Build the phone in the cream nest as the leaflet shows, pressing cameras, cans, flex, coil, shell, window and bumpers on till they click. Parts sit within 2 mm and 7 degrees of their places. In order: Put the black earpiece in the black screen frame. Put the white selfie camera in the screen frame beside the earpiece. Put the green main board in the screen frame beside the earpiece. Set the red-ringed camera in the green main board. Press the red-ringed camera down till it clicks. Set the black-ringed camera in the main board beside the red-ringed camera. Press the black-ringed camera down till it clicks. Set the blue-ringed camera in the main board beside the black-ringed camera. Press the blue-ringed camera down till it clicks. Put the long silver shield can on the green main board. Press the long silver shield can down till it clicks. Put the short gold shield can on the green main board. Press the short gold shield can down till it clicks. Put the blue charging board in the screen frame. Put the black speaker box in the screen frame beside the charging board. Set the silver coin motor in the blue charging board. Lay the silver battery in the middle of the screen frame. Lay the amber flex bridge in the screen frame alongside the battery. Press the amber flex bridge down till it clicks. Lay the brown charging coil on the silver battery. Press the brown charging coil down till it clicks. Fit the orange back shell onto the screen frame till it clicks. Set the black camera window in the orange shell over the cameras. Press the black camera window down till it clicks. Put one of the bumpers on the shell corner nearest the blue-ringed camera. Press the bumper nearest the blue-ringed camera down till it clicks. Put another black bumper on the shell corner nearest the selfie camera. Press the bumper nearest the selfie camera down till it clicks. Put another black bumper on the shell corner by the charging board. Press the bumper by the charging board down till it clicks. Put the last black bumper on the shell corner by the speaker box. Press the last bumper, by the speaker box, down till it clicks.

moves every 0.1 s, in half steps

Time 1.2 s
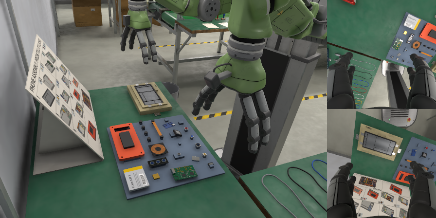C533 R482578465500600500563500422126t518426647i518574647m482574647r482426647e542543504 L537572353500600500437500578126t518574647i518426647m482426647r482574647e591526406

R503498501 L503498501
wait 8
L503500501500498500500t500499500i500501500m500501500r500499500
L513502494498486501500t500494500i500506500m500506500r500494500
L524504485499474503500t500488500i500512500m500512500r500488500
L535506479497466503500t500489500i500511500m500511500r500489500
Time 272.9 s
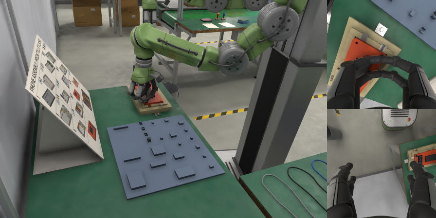C533 R488579544500600500511500401126t518426647i518574647m482574647r482426647e560543544 L486624459496600503436500423000t518506629i518494629m482495630r482506630e564575450

L504468501524500528500r500490494
L503470501522500526500i500509495
L501482502515500518500
hold
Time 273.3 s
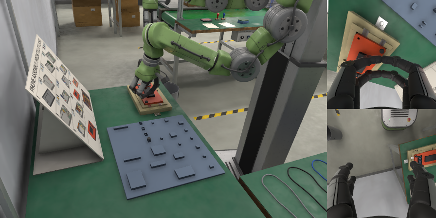C533 R489578544500600500511500401126t518426647i518574647m482574647r482426647e561543544 L486618459481597516436500423000t518506629i518495629m482495630r482506630e573578447

hold
hold
Lt500498500i500504499m500504498r500496498
Lt500499500i500501500m500502499r500498499
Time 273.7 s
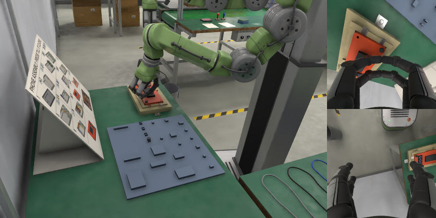C533 R488579544500600500511500401126t518426647i518574647m482574647r482426647e561543544 L486618460479596517436500423000t518506630i518495630m482495630r482506630e573578447

L504498499t500500499i500501499
L504498499
Lt500499499
Li500502499
hold
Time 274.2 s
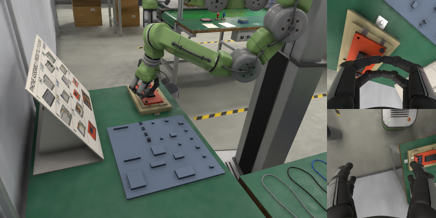C533 R488578544500600500511500401126t518426647i518574647m482574647r482426647e561543544 L486618460479596517436500423000t518507630i518494630m482494631r482507630e573578447

Lm500502498
L504496492500504500500t500500499i500501499m500501498r500499498
L507490483499510498500t500503500i500497500m500497499r500503499
L508488468497520499500t500506500i500493500m500493500r500507500
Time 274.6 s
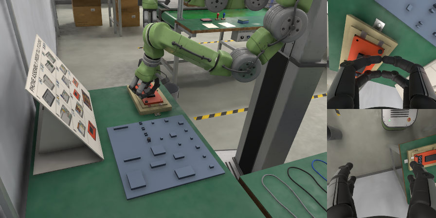C533 R488578544500600500511500401126t518426647i518574647m482574647r482426647e561543544 L487617457481596518432500427001t518509630i518492630m482492630r482508629e573578446

L509492452497530497500t500506501i500493501m500492501r500508501
L511498441497536497500r500505501
L512502437497536497500
L514504438494538496500m500499500
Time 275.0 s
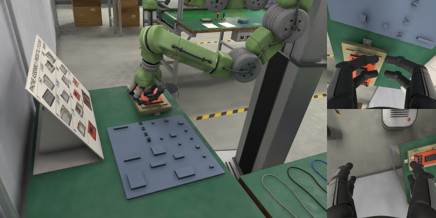C533 R488578544500600500511500401126t518426647i518574647m482574647r482426647e561543544 L489617445487597520416500446011t518514631i518487631m482485631r482514630e571576443

L512506438492538496500
Re498498501 L512506438493538498500m500501500r500499500e483498483
L512508438495538498500
L512510438495538498500
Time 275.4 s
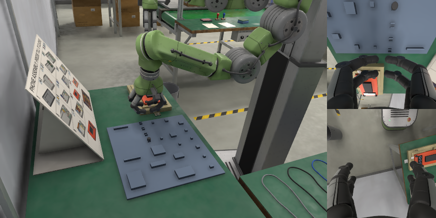C533 R488578544500600500511500401126t518426647i518574647m482574647r482426647e561543544 L491619432495598518404500471012t518514631i518487631m482486631r482514630e568575439

L512510438493538498500
L514512438494538500500
L513512440494538500500
L513516440494538500500
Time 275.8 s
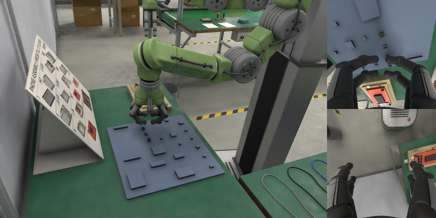C533 R488578544500600500511500401126t518426647i518574647m482574647r482426647e561543544 L494622420500599516400500498012t518514631i518487631m482486631r482513630e566573435

L513518445494536500500
L510520456494528500500
L507518470496520501500
L505512483
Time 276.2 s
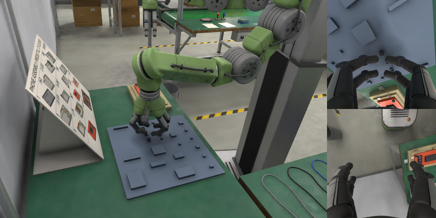C533 R488578544500600500511500401126t518426647i518574647m482574647r482426647e561543544 L496625412502599513401500516012t518514631i518487631m482486631r482513630e565573433

L504504492498504501500
hold
hold
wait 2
L501498502
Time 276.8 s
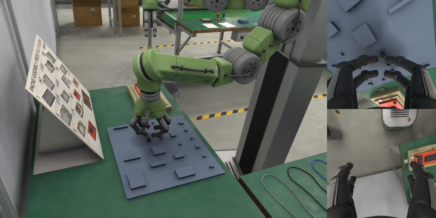C533 R488578544500600500511500401126t518426647i518574647m482574647r482426647e561543544 L496626411502599512402500517012t518514631i518487631m482486631r482513630e565573433

hold
L501500502
hold
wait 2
L500504500
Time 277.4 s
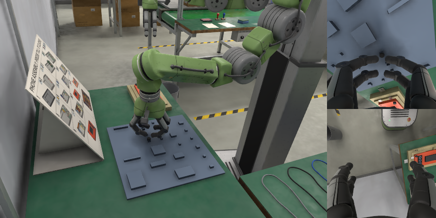C533 R488578544500600500511500401126t518426647i518574647m482574647r482426647e561543544 L496626411502599512402500517012t518514631i518487631m482486631r482513630e565573433

L500508500
L503510501
L503508501
L503506501
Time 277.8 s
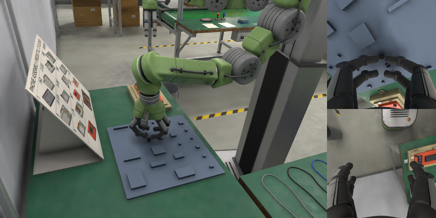C533 R488578544500600500511500401126t518426647i518574647m482574647r482426647e561543544 L496628411502599512402500517012t518514631i518487631m482486631r482513630e565573433

hold
hold
L502500499
hold
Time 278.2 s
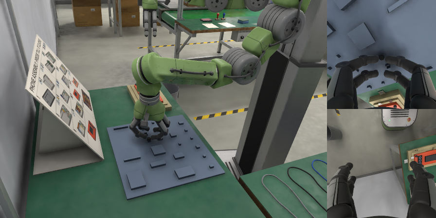C533 R488578544500600500511500401126t518426647i518574647m482574647r482426647e561543544 L496629411502599512402500517012t518514631i518487631m482486631r482513630e565573433

hold
Lt500497500i500503500m500503500r500498500
Lt500495500i500505500m500505500r500495500
Lt500495500i500505500m500505500
Lt500496500i500505500m500505500r500495500
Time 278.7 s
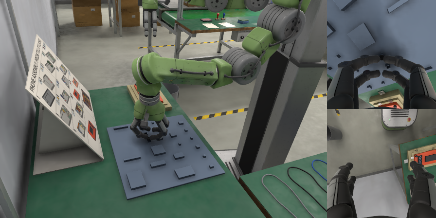C533 R488578544500600500511500401126t518426647i518574647m482574647r482426647e561543544 L496629411502599512402500517005t518511631i518489631m482491631r482509630e565573433

Lt500501499i500501499m500505500r500495500
Lt500500499i500502499m500501500r500499500
Lt500498498i500504497m500501498r500499498
Li500503498m500501498r500499498
Lt500497499m500502499
Li500504499
hold
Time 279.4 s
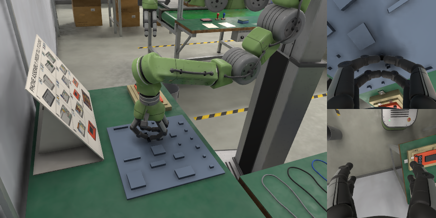C533 R488578544500600500511500401126t518426647i518574647m482574647r482426647e561543544 L496629411502599512402500517005t518511631i518490631m482493630r482507630e565573433

Li500504498
hold
L501498502
L501488504
L501478510
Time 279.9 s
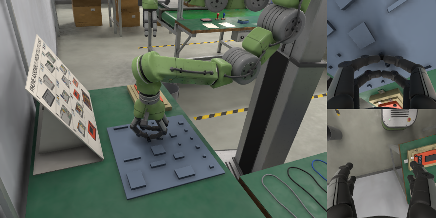C533 R488578544500600500511500401126t518426647i518574647m482574647r482426647e561543544 L495627411502599512402500517005t518511631i518490631m482493630r482507630e565573433

L501472527
L501470551
L501472576
L502476592
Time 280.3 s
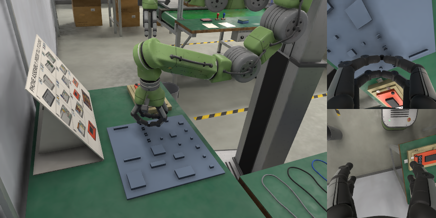C533 R488578544500600500511500401126t518426647i518574647m482574647r482426647e561543544 L495622420502599512402500517005t518511631i518490631m482493630r482507630e567573436

L506482604
L512484606
L520490605
L525492603
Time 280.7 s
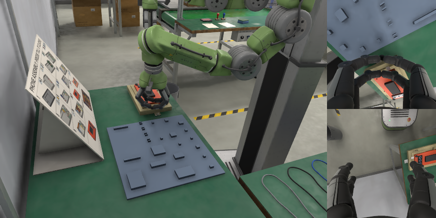C533 R488578544500600500511500401126t518426647i518574647m482574647r482426647e561543544 L497619442502599511402500517005t518511631i518490631m482493630r482507630e571574443

L529496596
L530500585
L528506569
L523510553
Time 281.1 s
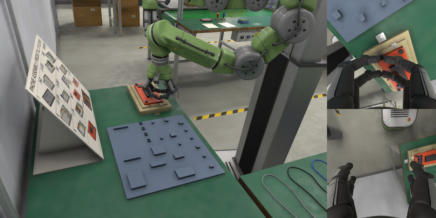C533 R488578544500600500511500401126t518426647i518574647m482574647r482426647e561543544 L503620461502599511402500517005t518511631i518490631m482493630r482507630e576576448

L516512535
L509512520
L505508509
hold
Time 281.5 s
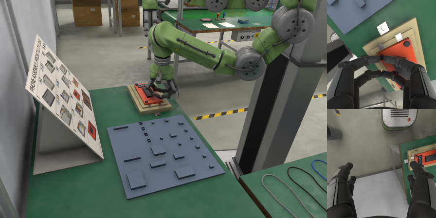C533 R488578544500600500511500401126t518426647i518574647m482574647r482426647e561543544 L505622466502599512402500517005t518511631i518490631m482493630r482507630e578577449

hold
hold
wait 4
L503502497506500500500
L503504497510500499500
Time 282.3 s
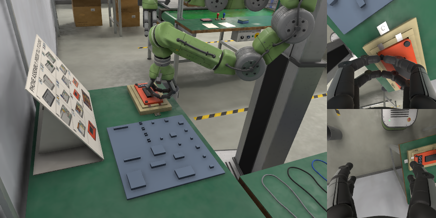C533 R488578544500600500511500401126t518426647i518574647m482574647r482426647e561543544 L505622465502599513402500517005t518511631i518490631m482493630r482507630e578578448

L503504497
L502502499
L502502499
hold
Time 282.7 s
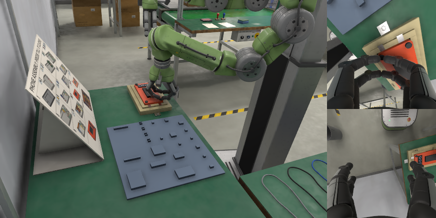C533 R488578544500600500511500401126t518426647i518574647m482574647r482426647e561543544 L505623465503599516402500517005t518511631i518490631m482493630r482507630e578578448

hold
hold
Lt500499499i500502499m500501500r500499500
Lt500499500i500501500m500501500r500499500
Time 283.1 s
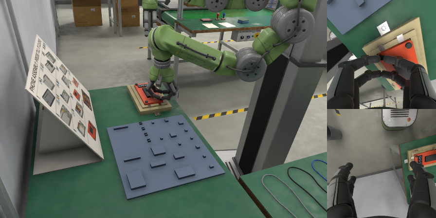C533 R488578544500600500511500401126t518426647i518574647m482574647r482426647e561543544 L505623465503599516402500517005t518511631i518490631m482493630r482507630e578578448

Lt500501500i500499500m500499500r500501500
Lt500502500i500498500m500498500r500502500
Lt500503500i500497500m500497500r500503500
Lt500502500m500495500r500504500
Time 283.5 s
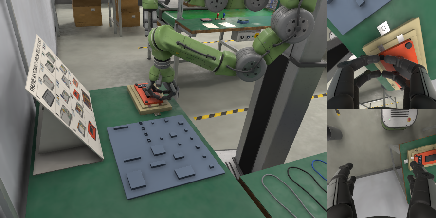C533 R488578544500600500511500401126t518426647i518574647m482574647r482426647e561543544 L505623465503599516402500517009t518513631i518488631m482492630r482509630e578578448

Lt500500499
Li500500499
L502496499
L503488501
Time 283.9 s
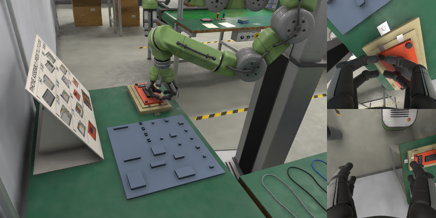C533 R488578544500600500511500401126t518426647i518574647m482574647r482426647e561543544 L505623465503599516402500517010t518513630i518487631m482488630r482512630e578578448

L503486501492500501500r500501501
L501490502480500505500
L501500504477500506500
L501508504480500505500
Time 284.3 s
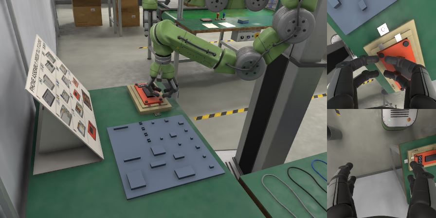C533 R488578544500600500511500401126t518426647i518574647m482574647r482426647e561543544 L505621465500600506402499517010t518513630i518487630m482488630r482513631e578577449

L503510501488500502500
hold
L502500499
hold
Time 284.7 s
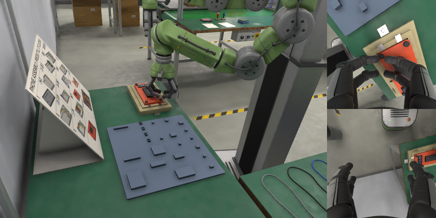C533 R488578544500600500511500401126t518426647i518574647m482574647r482426647e561543544 L505623465500600501402500517010t518513630i518487630m482488630r482513631e579578450

hold
L502500499t500495500i500505500m500505500r500495500
L502502499
L502504499t500496500i500505500m500505500r500495499
L502506499t500496500i500505500m500505500r500495500
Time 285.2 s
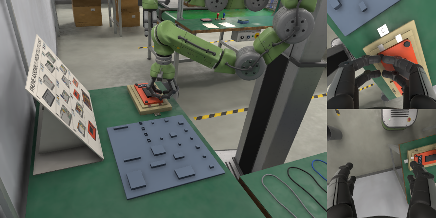C533 R488578544500600500511500401126t518426647i518574647m482574647r482426647e561543544 L505623465500600501402500517000t518508630i518492631m482492631r482508631e579578450

L504508499i500504500r500496500
L506512498t500501500i500501500m500501500r500499500
L508518499t500498499i500505498m500505497r500495497
L508524499t500495497i500509495m500509494r500491494
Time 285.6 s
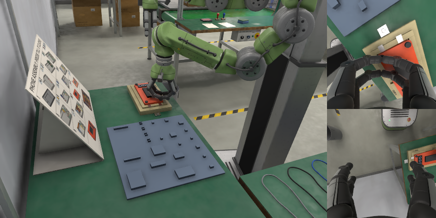C533 R489578544500600500511500401126t518426647i518574647m482574647r482426647e561543544 L505624465499600500402499517000t518507629i518494629m482494631r482507631e579578450

L508526499501500497500t500493497i500511495m500511493r500489493
L508524497i500510496
hold
hold
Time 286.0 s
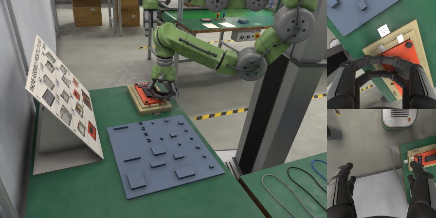C533 R489578544500600500511500401126t518426647i518574647m482574647r482426647e560543544 L505625465498600500402498517000t518506627i518494628m482494630r482506630e580578450

L504508499
L500492500505500496500
L500482500517500494500
L500472500530500494500
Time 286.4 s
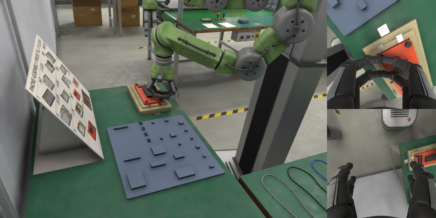C533 R488579544500600500511500401126t518426647i518574647m482574647r482426647e560543544 L505624466501600504402500517000t518506629i518495630m482494630r482506630e579578450

L503468501536500494500
L503472503534500494500
L503482501522500497500
hold
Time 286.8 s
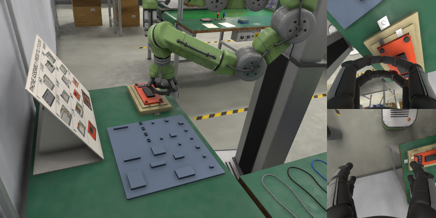C533 R488578544500600500511500401126t518426647i518574647m482574647r482426647e561543544 L505619467504597525401500517000t518506630i518495630m482494630r482506630e577577447

hold
Lt500496498i500507496m500508495r500492495
L502496499t500499500i500503499m500504498r500496498
L502482495t500506505i500494506m500494505r500506505
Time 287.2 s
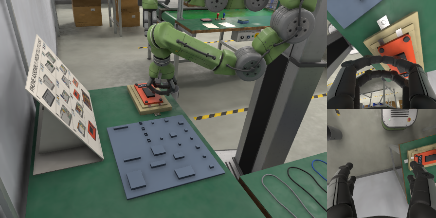C533 R488578544500600500511500401126t518426647i518574647m482574647r482426647e561543544 L505618467504596526401500517000t518506630i518495630m482494630r482506630e577577447

L501468485496500501500t500526515i500476513m500474514r500526514
L498454465492500501500t500538515i500460515m500463514r500536514
L499446443487500500500t500532509i500464510m500465510r500535510
L500440426484500501500m500479503r500521503
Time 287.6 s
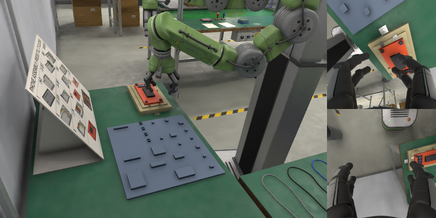C533 R488578544500600500511500401126t518426647i518574647m482574647r482426647e561543544 L505611462504597523401500517056t519538646i518466645m482466645r482534645e576573446

L505436416482500502500t500505500
L511436411480500503500i500498500m500498500r500502500
L518440413480500503500t500501500
L522450424484500501500
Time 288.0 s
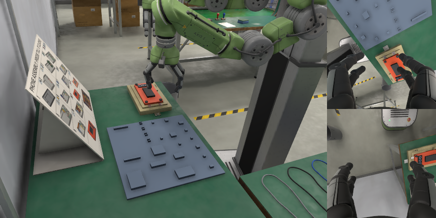C533 R488578544500600500511500401126t518426647i518574647m482574647r482426647e561543544 L506597442501600509401500517080t519547646i518452647m482452647r482548647e578561444

L523460437485500501500
L519474451487500500500
L513484466490500501500
L508492480
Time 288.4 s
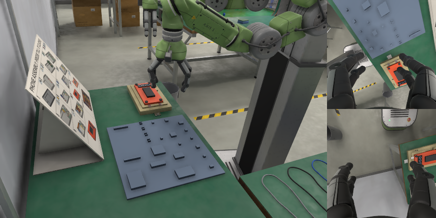C533 R488578544500600500511500401126t518426647i518574647m482574647r482426647e561543544 L510591431500600501401500517080t519548647i518452647m482452647r482548647e581556443

hold
hold
hold
hold
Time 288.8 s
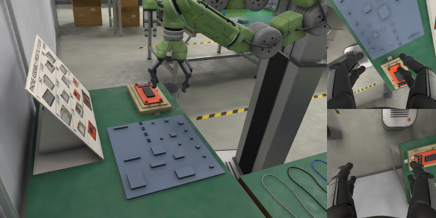C533 R488578544500600500511500401126t518426647i518574647m482574647r482426647e561543544 L510590430500600500401500517080t519548647i518452647m482452647r482548647e581555443

hold
hold
hold
hold
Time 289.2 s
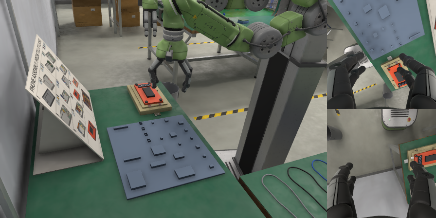C533 R488578544500600500511500401126t518426647i518574647m482574647r482426647e561543544 L510590430500600500401500517080t519548647i518452647m482452647r482548647e581555443

done
